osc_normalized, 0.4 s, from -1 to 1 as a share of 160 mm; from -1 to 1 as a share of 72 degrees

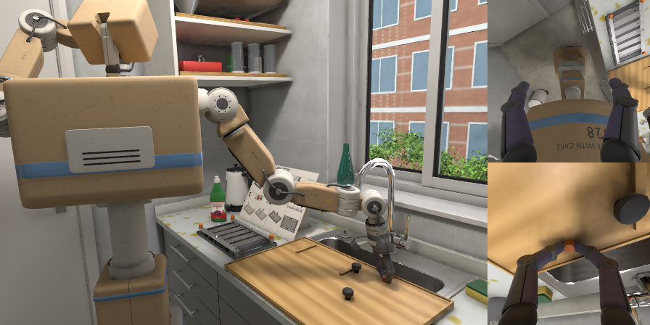R -123 -738 31, -3 -20 -98, 99 -14 0, 14, tips 0 -15 146, 0 16 146. L 284 14 504, 0 0 -100, 0 -100 0, 126, tips 0 75 146, 0 -74 147. Base. Camera -926 -156 552, 97 -19 -17, -20 -98 -4

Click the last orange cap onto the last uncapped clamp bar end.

[0.003, 0.010, 0.087, 0.000, 0.000, 0.000, 1.00, 0.000, 0.042, -0.018, 0.000, -0.061, -0.026, 0.000, 0.000, 0.000, 0.000, 0.000, 0.000, -1.00, 0.000, 0.000, 0.000, 0.000, 0.000, 0.000, 0.000, 0.000, 0.000]
